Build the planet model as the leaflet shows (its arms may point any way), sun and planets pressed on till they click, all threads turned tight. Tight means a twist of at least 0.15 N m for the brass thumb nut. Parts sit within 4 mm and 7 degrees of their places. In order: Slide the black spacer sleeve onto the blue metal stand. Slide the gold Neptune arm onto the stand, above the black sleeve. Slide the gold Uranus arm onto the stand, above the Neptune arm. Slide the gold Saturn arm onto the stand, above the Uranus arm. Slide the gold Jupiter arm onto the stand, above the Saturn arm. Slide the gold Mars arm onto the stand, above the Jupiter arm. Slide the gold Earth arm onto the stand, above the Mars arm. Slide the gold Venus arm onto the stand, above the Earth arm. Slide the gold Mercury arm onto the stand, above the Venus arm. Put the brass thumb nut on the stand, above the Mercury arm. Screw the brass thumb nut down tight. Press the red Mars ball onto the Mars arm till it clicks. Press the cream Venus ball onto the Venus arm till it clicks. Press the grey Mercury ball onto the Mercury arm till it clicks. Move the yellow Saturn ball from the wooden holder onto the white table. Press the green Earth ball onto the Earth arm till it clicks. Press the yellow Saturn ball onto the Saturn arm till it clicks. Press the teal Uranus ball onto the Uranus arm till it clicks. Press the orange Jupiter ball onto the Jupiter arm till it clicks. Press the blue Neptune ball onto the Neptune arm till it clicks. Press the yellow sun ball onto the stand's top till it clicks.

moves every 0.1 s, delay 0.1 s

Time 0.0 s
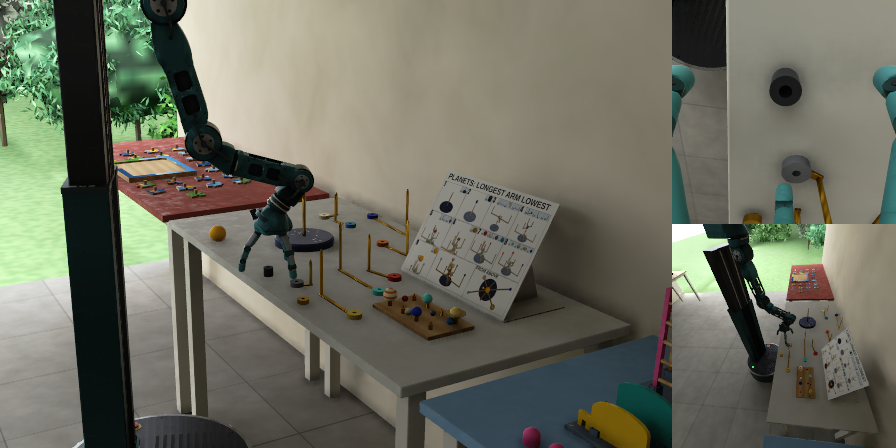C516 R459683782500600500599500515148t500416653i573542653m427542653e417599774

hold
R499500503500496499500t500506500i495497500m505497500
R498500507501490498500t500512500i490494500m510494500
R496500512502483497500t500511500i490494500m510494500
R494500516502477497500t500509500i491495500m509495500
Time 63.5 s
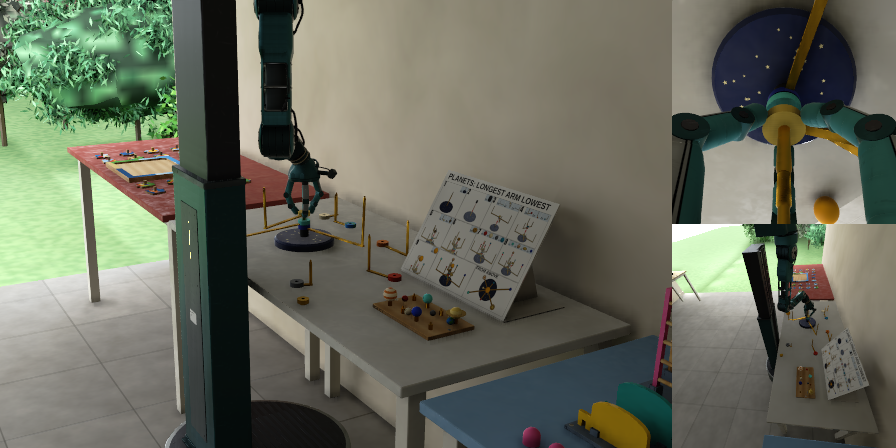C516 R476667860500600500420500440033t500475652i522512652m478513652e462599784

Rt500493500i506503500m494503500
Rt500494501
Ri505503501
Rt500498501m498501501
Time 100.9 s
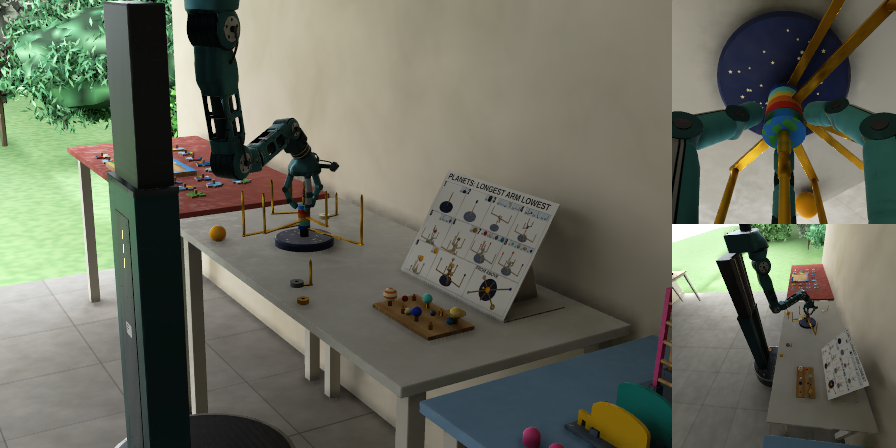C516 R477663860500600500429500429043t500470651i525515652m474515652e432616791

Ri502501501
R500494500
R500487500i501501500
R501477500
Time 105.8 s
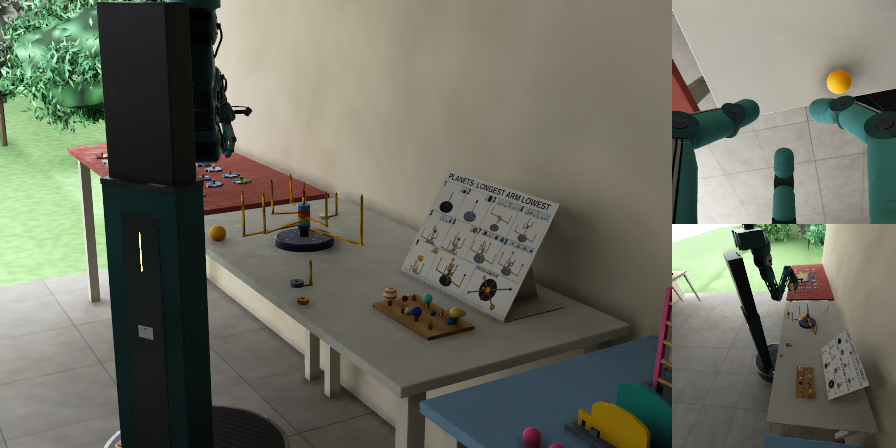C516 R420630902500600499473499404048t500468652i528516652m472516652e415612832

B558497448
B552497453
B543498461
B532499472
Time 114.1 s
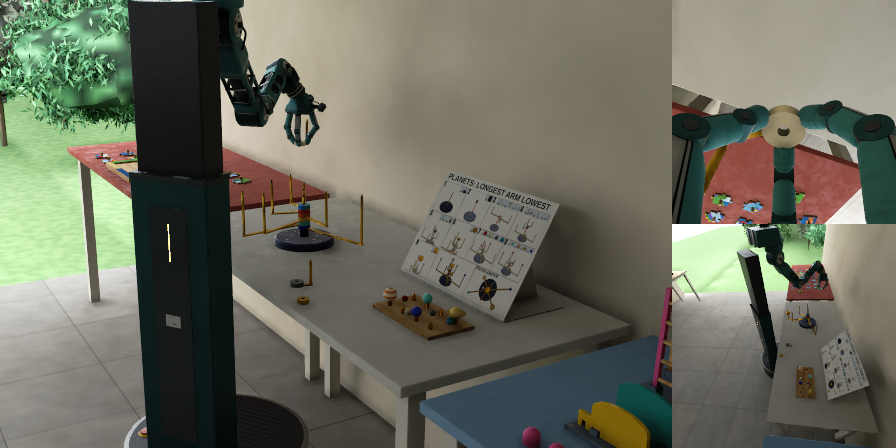C516 R462630941500600500410500456028t500478651i519511650m481511650e433595873

B472498578
B472498579
R500500500 B471498582
B471498581
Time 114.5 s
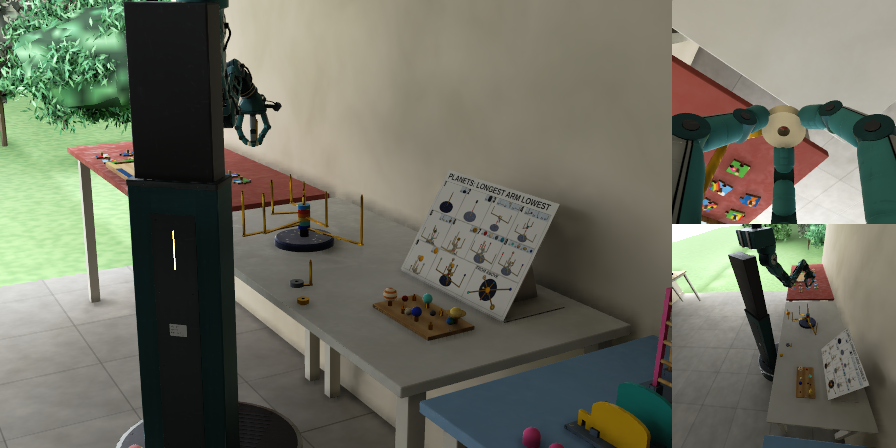C516 R423630936500600500423500436028t500478651i519511650m481511650e411595863

B472498580
B473498579
B474498575
B475498570
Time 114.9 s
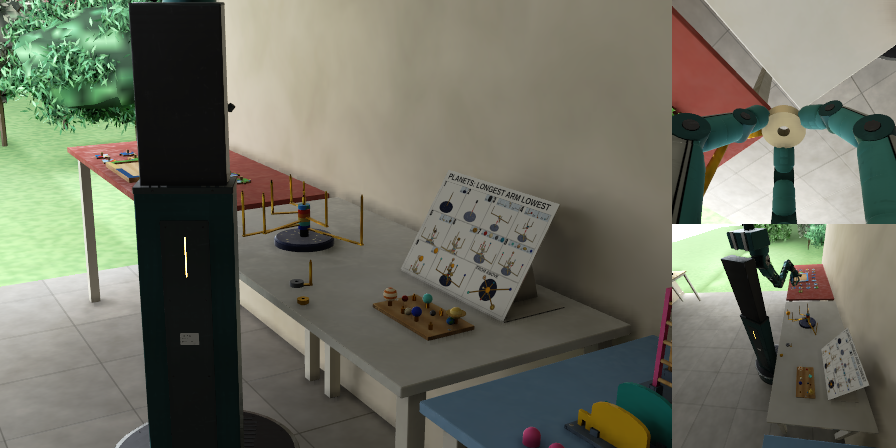C516 R386630923500600500440500420028t500478651i519511650m481511650e392595850

B477498564
B480498558
R501500500 B482499551
R501500501 B485499543
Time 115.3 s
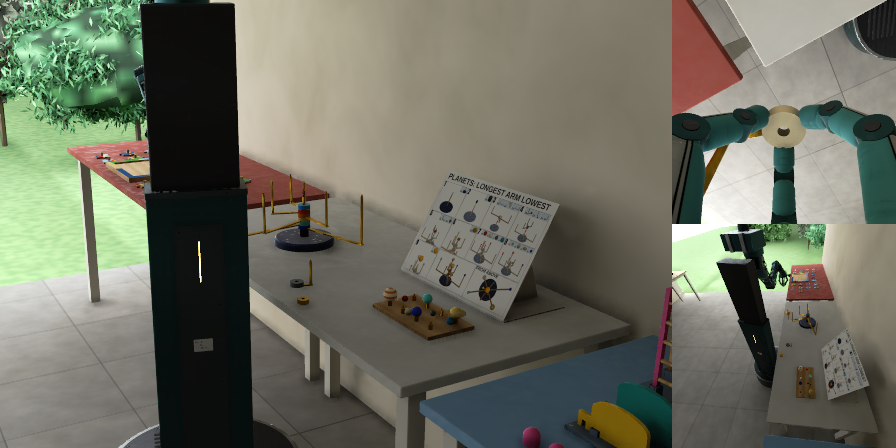C516 R364630910500600500454500411028t500478651i519511650m481511650e383595839

B488499535
R501500501t500529483i465481476m534481476 B491499527
B494499517
R502500501
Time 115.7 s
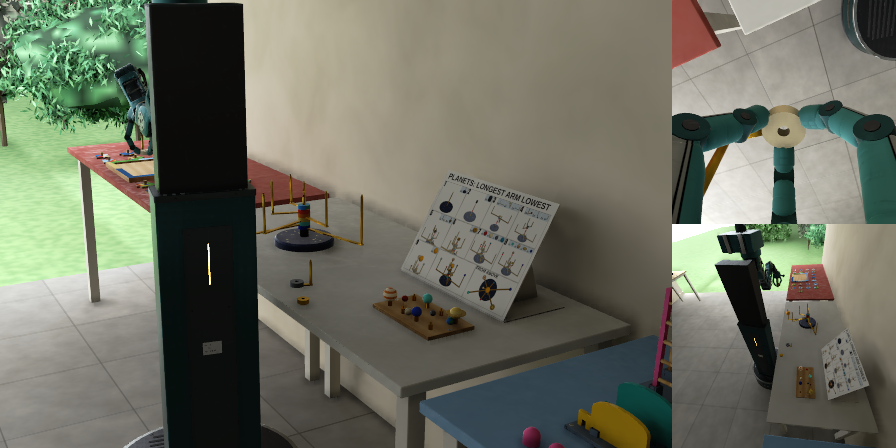C516 R352630899500600500463500407028t500478651i519511651m481511650e376595830

Ri465481475m535481476 B494499502
B485499501
R500500499 B472499500
B461500497
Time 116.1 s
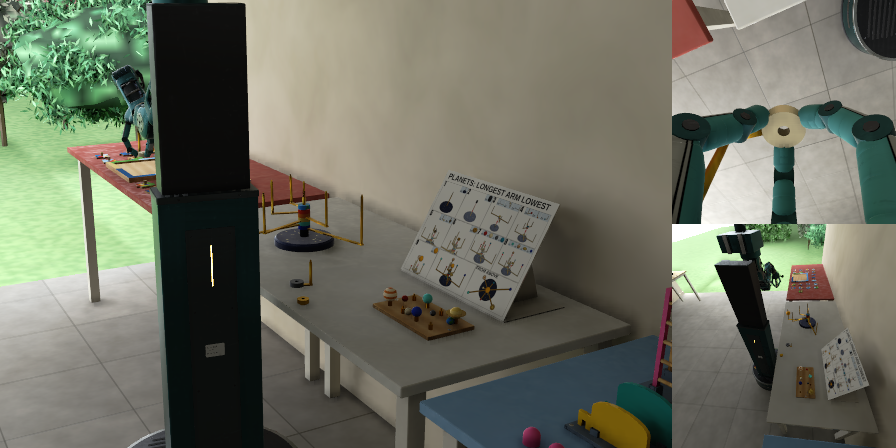C516 R352631894500600499464499407028t500478651i519511651m481511651e378595824

B451500496
B444500498
B438500499
B435500499
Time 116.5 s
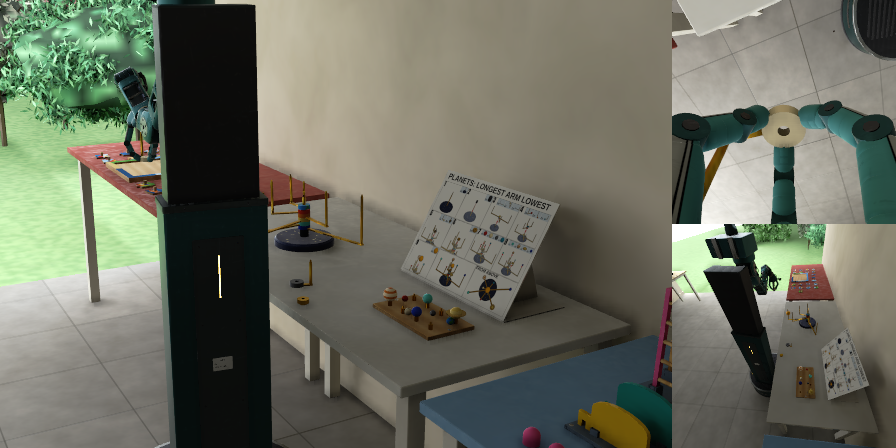C516 R360630871500600500464500407028t500478651i519511651m481511651e386595802

B434500499
B436500499
B440500500
Ri465481475m535481475 B446500500
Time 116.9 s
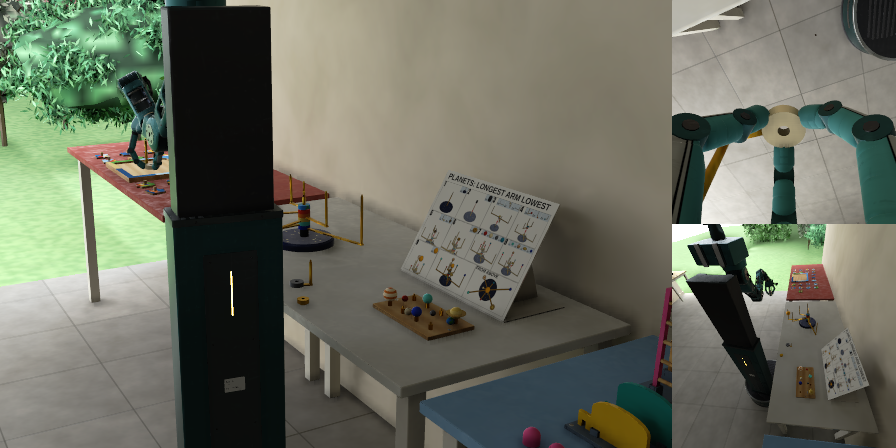C516 R369630845500600500465500406028t500478651i519511651m481511651e395595776

Ri465481475m535481475 B455501499
Ri465481475m535481475 B465501499
Ri465481475m535481475 B476501500
Ri465481475m535481475 B488501501
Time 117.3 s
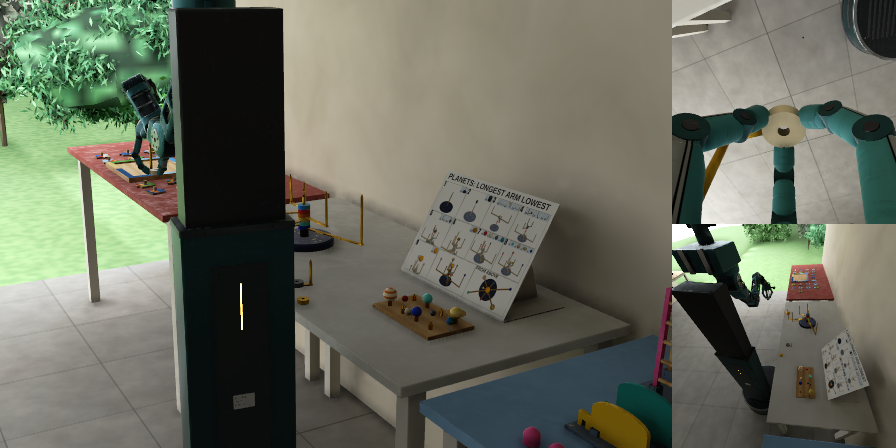C516 R375630830500600500464500407028t500478651i519511651m481511651e401595761

Ri465481475m535481475 B498501497
Ri465481475m535481475 B504501489
Ri465481475m535481475 B508500475
R501500502i465481475m535481475 B510500462
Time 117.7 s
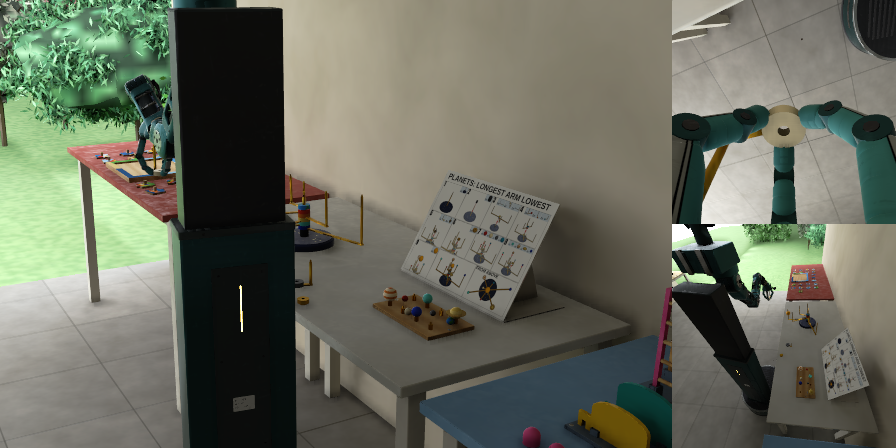C516 R380630833500600500461500408028t500478651i519511651m481511651e403595763

Ri465481475m535481475 B512500450
Ri465481475m535481475 B514500441
R501500500500501501500i465481475m535481475 B516500433
R501501501i465481475m535481475 B518499427
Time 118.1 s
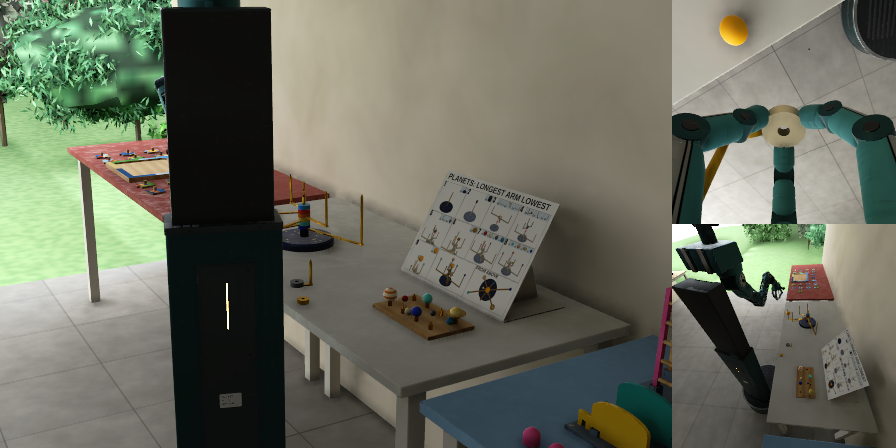C516 R399630844500600500448500415028t500478651i519511651m481511651e410595770

R501501501500500500500i465482475m535481475 B519499422
Ri465482475m535481475 B519499422
Ri465482475m535481475 B518499423
Ri465482475m535481475 B518499426
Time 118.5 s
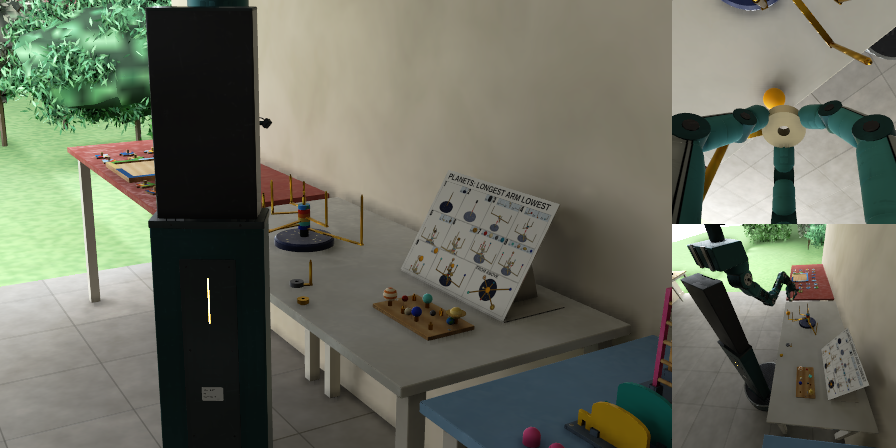C516 R438631858499600500428500431028t500478651i519511651m481511651e431595784

Ri465482475m535481475 B517499432
Ri465482475m535481475 B515500440
Ri465482475m535481475 B512500449
R499499499i465482475m535481475 B509500459
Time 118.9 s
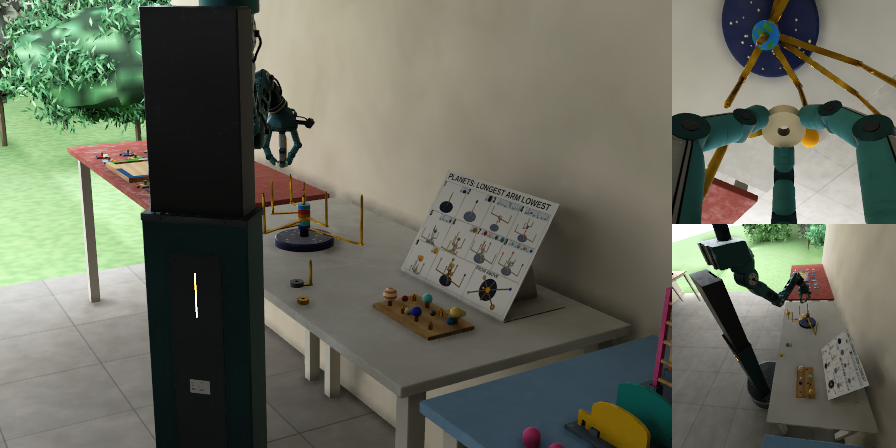C516 R466631862499600500416499445028t500478651i519511651m481511651e446595790

Ri465482475m535481475 B507500471
R498499499i465482475m535481475 B504500485
Ri465482475m535481475
Ri465482475m535481475
